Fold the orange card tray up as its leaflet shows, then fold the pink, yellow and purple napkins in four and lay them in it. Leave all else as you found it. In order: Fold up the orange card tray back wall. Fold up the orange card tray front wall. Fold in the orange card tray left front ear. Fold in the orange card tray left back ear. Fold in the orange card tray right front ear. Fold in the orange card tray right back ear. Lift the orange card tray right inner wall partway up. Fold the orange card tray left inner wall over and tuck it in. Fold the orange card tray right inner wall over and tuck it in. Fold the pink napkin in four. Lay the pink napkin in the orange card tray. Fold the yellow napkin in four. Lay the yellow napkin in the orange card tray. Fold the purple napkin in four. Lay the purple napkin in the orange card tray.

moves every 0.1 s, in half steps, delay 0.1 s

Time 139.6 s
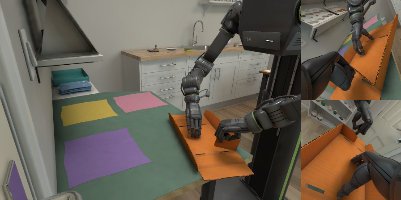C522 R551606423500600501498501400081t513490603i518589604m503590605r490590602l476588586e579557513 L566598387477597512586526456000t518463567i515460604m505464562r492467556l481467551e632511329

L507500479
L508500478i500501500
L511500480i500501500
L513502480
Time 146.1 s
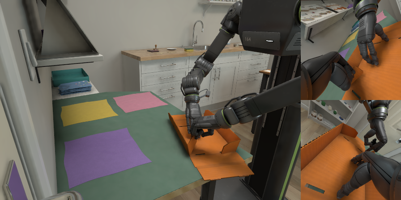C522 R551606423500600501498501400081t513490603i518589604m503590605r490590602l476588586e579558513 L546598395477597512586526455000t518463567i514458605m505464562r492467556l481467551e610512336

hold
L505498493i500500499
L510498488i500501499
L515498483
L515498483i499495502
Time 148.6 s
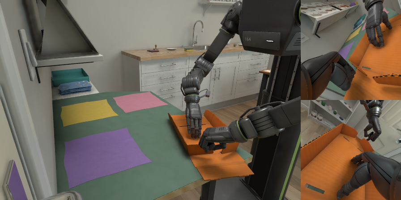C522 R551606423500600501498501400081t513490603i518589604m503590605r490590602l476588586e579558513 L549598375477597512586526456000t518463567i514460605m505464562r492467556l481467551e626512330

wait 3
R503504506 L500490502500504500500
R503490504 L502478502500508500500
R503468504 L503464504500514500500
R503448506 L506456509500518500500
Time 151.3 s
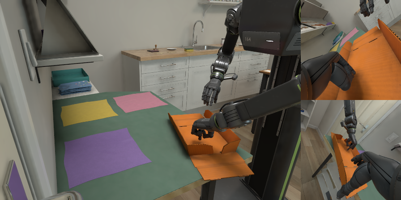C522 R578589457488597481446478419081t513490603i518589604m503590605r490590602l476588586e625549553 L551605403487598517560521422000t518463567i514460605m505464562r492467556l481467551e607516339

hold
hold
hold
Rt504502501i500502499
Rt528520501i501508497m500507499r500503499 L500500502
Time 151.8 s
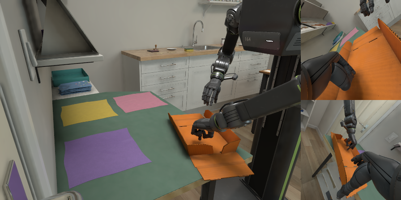C522 R579589457488598481445478419081t513490603i518589604m503590605r490590602l476588586e626549553 L551605403487598517560521422000t518463567i514460605m505464562r492467556l481467551e607516338

Rt548546491i503521488m500518496r499510496l498503498
Rt546568474i504529480m500527490r497521490l495506496
Rt515576461i504524481m501526487r497523486l492511491
Rt490558467m501518489r497521485l492513488
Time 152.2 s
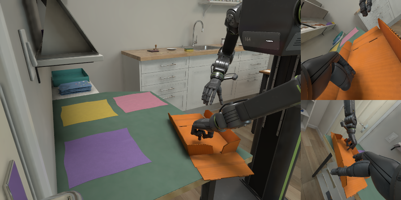C522 R579589457488598481445478419066t560528597i520607595m503607602r489600598l475589585e626549553 L551605403487598516560521422000t518463567i514460605m505464562r492467556l481467551e607516339

Rm500512490r498512489l495508491
Rt490509496i499499501m500505495
Rt495496504i495482515m499484510r499497503l499500500
Rt493484510i491455523m499443516r502459517l501483510
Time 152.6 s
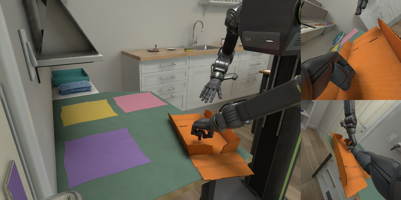C522 R579589457488598481445478419026t552584564i522618584m504626588r486620585l468600576e626549553 L551605403487598516560521422000t518463567i514460605m505464562r492467556l481467551e607516339

Rt485472509i494434518m501417490r505424500l508450508
Rt475464502i497442507m502430466r506422469l513436484
Rt476468495i500468498m503465462r504454454l511452465
Rt482478494l508480466
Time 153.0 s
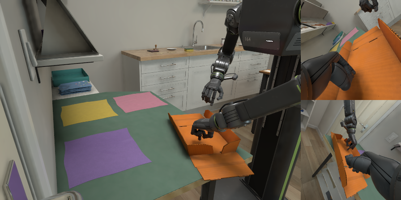C522 R579589457488598481445478419000t536560574i514554608m504545586r490546589l473552585e626549553 L551605403487598517560521422000t518463567i514460605m505464562r492467556l481467551e607516339

Rt490489498i500495499m500498493
Rt496496498m500500495r500500496l501500495
Rt498498498i500497499 L502500500
Rt499499498m500500498r500500499 L502504500
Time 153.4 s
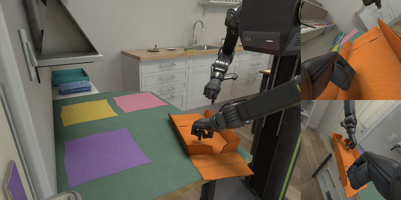C522 R579589457488598481445478419000t519538569i514542605m505536565r492534556l481532551e626549553 L551605403487598516560521422000t518463567i514460605m505464562r492467556l481467551e607516339

Ri500499500 L500506500
Ri500498500 L500508502
L502510502
Ri500499500 L502510502
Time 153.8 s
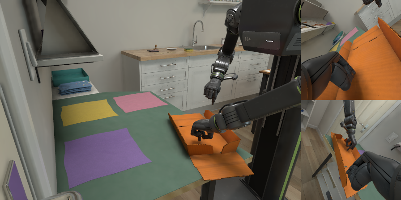C522 R579589457488598481445478419000t518537567i514541605m505537563r492534555l481532550e626549553 L551606403487598517560521422000t518463567i514460605m505464562r492467556l481467551e608517339

Ri500501500 L502508500
L502508500
L502508500i500499500
L502498500
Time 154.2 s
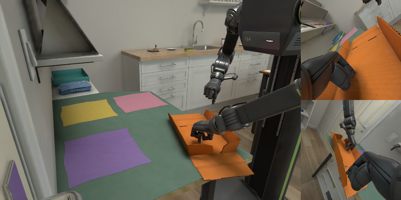C522 R579589457488598481445478419000t518537567i515539604m505536563r492534555l481532550e626549553 L551607403487598517560521422000t518463567i515460604m505464562r492467556l481467551e608519339

Ri500501501
Li500498501
L502498502i500498501
Ri500501500
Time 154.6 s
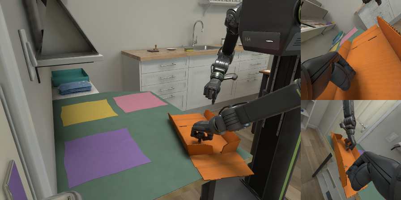C522 R578589457488598481445478419000t518537567i515539604m505536563r492534555l481532550e625549553 L551607403487598517560521422000t518463567i515461604m505464562r492467556l481467551e608519339

hold
L500502502
Ri500499500 L500506500
L502510500
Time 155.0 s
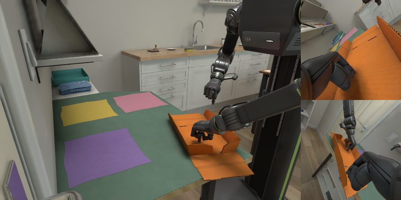C522 R579589457488598481445478419000t518537567i515540604m505536563r492534555l481532550e626549553 L551607403487598517560521422000t518463567i515460605m505464562r492467556l481467551e608519339

Ri500499500 L502512500
Ri500501500 L502510500
Li499500500
hold
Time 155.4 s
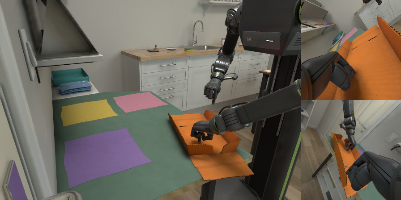C522 R579589457488597481445478419000t518537567i515539604m505536563r492534555l481532550e625549553 L551607403487598517560521423000t518463567i515460605m505464562r492467556l481467551e608519339

hold
Ri499501501 Li499499500
hold
hold
Ri500501501 Li499498501
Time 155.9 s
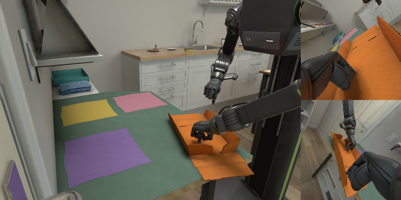C522 R579589457488597481445478419000t518537567i515539604m505536563r492534555l481532550e625549553 L551607404487598517560521423000t518463567i515461604m505464562r492467556l481467551e608519339

R500506500
R498518500498500502500
R496532501496500503500
R494538501497500505500
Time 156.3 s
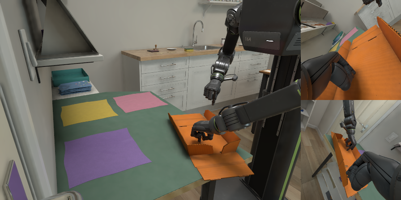C522 R579591457488597481445477419000t518537567i515539604m505536563r492534555l481532550e626549553 L551607404487598517560521423000t518463567i514460605m505464562r492467556l481467551e608519339

R494540501496500503500
R494540499
R489536498498500502500
R481528497
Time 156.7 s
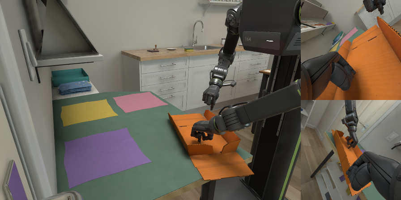C522 R577598457486597479446475420000t518537567i515539604m505536563r492534555l481532550e626549552 L551607404487598517560521423000t518463567i514460605m505464562r492467556l481467551e608519339

R471516499
R465504498
R463496496
R460492491
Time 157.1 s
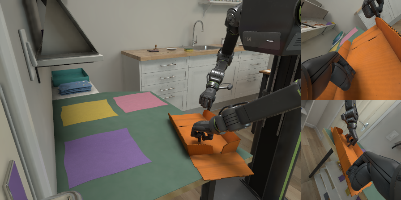C522 R573601457485597479446474420000t518537567i515539604m505536563r492534555l481532550e623550551 L551607404487598517560521423000t518463567i514460605m505464562r492467556l481467551e608519339

R461492486
R462492482 Li499498501
R466492477i499502501
R469492475
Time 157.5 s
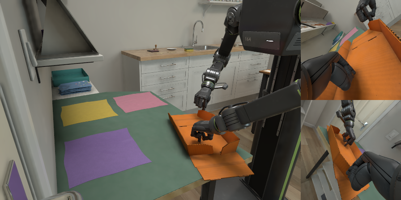C522 R566599455485597479446474420000t518537567i515538604m505536563r492534555l481532550e617552550 L551607404487598517560521423000t518463567i514460605m505464562r492467556l481467551e608519339

R473492470i499503501
R474492468 Li499497501
R478494465i499503501
R481496463
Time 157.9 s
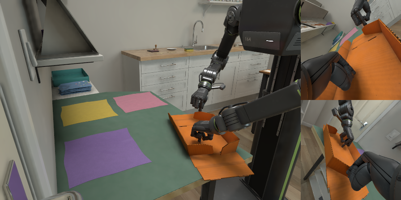C522 R561598450485597479446474420000t518537567i514540605m505536563r492534555l481532550e613555545 L551607404487598517560521423000t518463567i514460604m505464562r492467556l481467551e608519339

R485496462
R489496459
R495496460i500501500
R499498460
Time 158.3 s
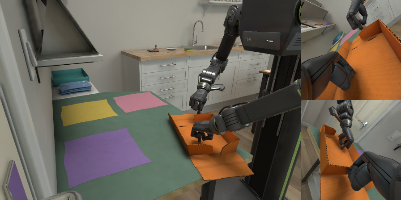C522 R559598443485597479446474420000t518537567i514541605m505536563r492534555l481532550e610559539 L551607403487598517560521422000t518463567i514460605m505464562r492467556l481467551e608519339

R505500459i499500500
R509500458i500499500
R511500460
R518502462i500499500
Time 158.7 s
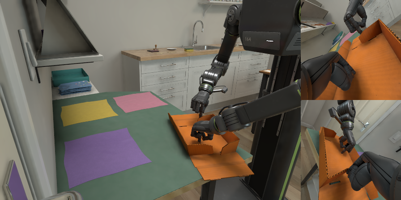C522 R559598436485597479446474420000t518537567i514541605m505536563r492534555l481532550e610562532 L551607403487598517560521422000t518463567i514460605m505464562r492467556l481467551e608519339

R521502466i500501500
R525502467
R522502474 Li499497501
R515502483
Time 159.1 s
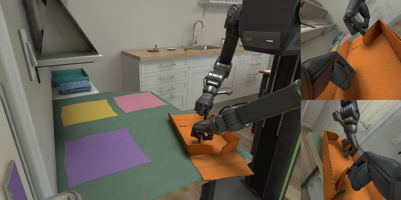C522 R563598430485597479446474420000t518537567i515539604m505536563r492534555l481532550e612564526 L551607403487598517559521422000t518463567i514460605m505464562r492467556l481467551e608519339

hold
Ri499503501
hold
Ri499503501
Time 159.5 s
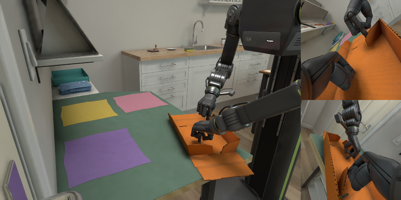C522 R564598428485597479446474420000t518537567i515539604m505536563r492534555l481532550e614565524 L551607403487598517559521422000t518463567i514460605m505464562r492467556l481467551e608519339

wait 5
R498500500
hold
Ri500499500
R500500500
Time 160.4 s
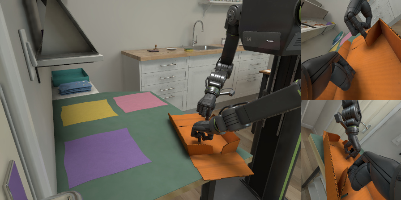C522 R564598428485597479446474420000t518537567i514542605m505536563r492534555l481532550e613565524 L551607403487598517559521422000t518463567i514460605m505464562r492467556l481467551e608519339

hold
hold
R495498507i500499500
R490498514
